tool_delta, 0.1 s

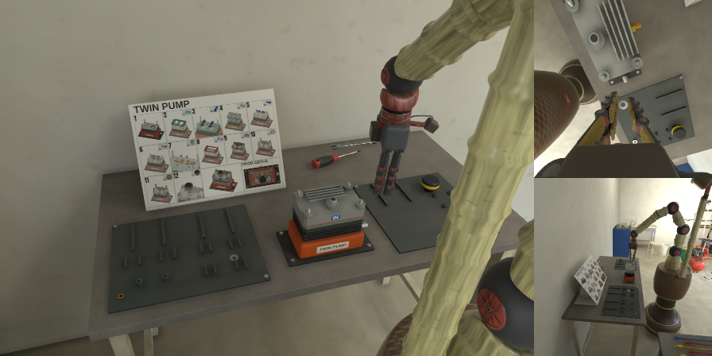R 280 602 810, 1 100 1, 7 -1 100, 20. Base. Camera 1582, 0 59 81, 100 0 0

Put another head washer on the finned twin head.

R540475484501501490494 B500500500
